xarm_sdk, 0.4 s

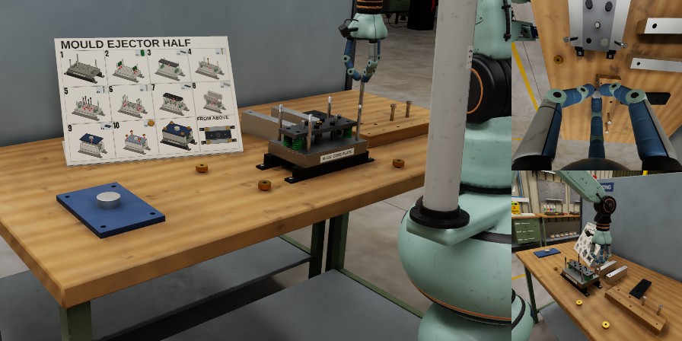R 410 -141 1098, -1 -2 -100, 91 -42 0, 10, tips 0 -13 146, 11 7 145, -12 7 145. Base. Camera -540 973 1380, 72 -60 -35, -63 -78 4
arm.set_servo_cartesian([410.1, -141.2, 1098.1, 179.9, 1.0, 65.2])
arm.set_gripper_position(60)
arm.move_thumb(0.0, -12.7, 145.6)
arm.move_index(11.1, 6.7, 145.4)
arm.move_middle(-11.6, 6.7, 145.5)
base.move(0.0, 0.0, 0.0)

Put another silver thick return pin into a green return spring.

arm.set_servo_cartesian([389.3, -94.3, 1101.5, 180.6, 0.9, 62.0])
arm.set_gripper_position(0)
arm.move_thumb(0.0, -1.8, 139.7)
arm.move_index(-2.9, -1.3, 137.4)
arm.move_middle(2.3, -1.4, 137.4)
